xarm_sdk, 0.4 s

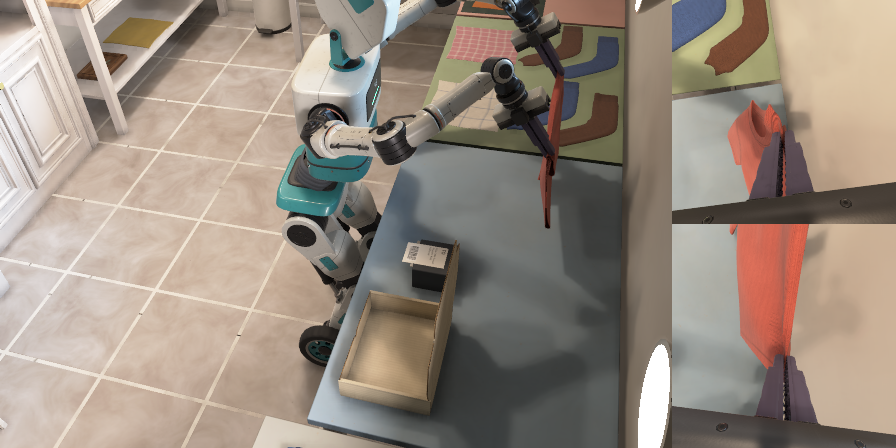R 635 -220 363, 56 -3 -83, 82 -5 56, 3. L 656 152 364, 56 -3 -83, 82 -5 56, 5. Base. Camera 508 -1650 1452, -22 69 -69, 97 23 -7
right.set_servo_cartesian([634.9, -219.9, 362.9, 145.6, 0.1, 86.7])
right.set_gripper_position(21)
left.set_servo_cartesian([656.4, 152.3, 364.2, 145.7, -0.1, 86.5])
left.set_gripper_position(32)
base.move(0.0, 0.0, 0.0)

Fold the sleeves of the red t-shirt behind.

right.set_servo_cartesian([616.5, -219.3, 346.6, 146.4, 0.2, 86.7])
right.set_gripper_position(0)
left.set_servo_cartesian([638.6, 153.9, 347.7, 146.6, -0.1, 86.4])
left.set_gripper_position(44)
base.move(-0.1, 0.0, 0.0)
